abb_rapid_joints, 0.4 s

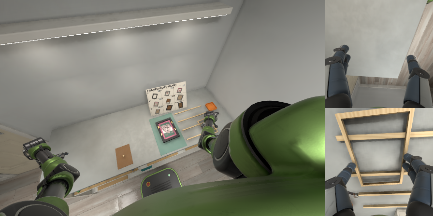R joints 46 18 48 -39 -41 -115, 398 -616 28, 0 0 -100, -5 100 0, 109, tips 0 -64 146, 12 63 146, -12 62 146. L joints 41 33 50 -27 -113 -45, 441 594 165, 0 0 -100, -100 0 0, 126, tips 0 75 145, 12 -74 147, -12 -74 147. Torso joints 845. Base. Head -20 55. Camera 100 -22 1018, 54 -20 -82, -34 -94 0
T_ROB_R: MoveAbsJ [46.3,18.3,48.3,-38.9,-41.3,-115.0], vmax, fine, tool0;
T_ROB_R: g_MoveTo 109.1;
T_ROB_R: Set_thumb [0.0,-63.7,145.5];
T_ROB_R: Set_index [11.5,62.5,146.2];
T_ROB_R: Set_middle [-11.5,62.5,146.3];
T_ROB_L: MoveAbsJ [40.8,32.7,50.2,-27.1,-112.8,-44.6], vmax, fine, tool0;
T_ROB_L: g_MoveTo 126.1;
T_ROB_L: Set_thumb [0.0,75.2,145.4];
T_ROB_L: Set_index [11.5,-74.1,146.5];
T_ROB_L: Set_middle [-11.5,-74.1,146.5];
Set_torso [845.2];
Set_base [0.0,0.0,0.0];
Set_head [-20.0,55.0];

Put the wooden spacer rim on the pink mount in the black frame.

T_ROB_R: MoveAbsJ [46.4,18.4,48.1,-38.4,-41.3,-115.4], vmax, fine, tool0;
T_ROB_R: g_MoveTo 85.3;
T_ROB_R: Set_thumb [0.0,-24.0,144.3];
T_ROB_R: Set_index [11.5,31.2,147.3];
T_ROB_R: Set_middle [-11.5,31.1,147.4];
T_ROB_L: MoveAbsJ [40.7,32.6,50.4,-27.1,-112.9,-44.6], vmax, fine, tool0;
Set_base [0.0,-0.1,0.0];
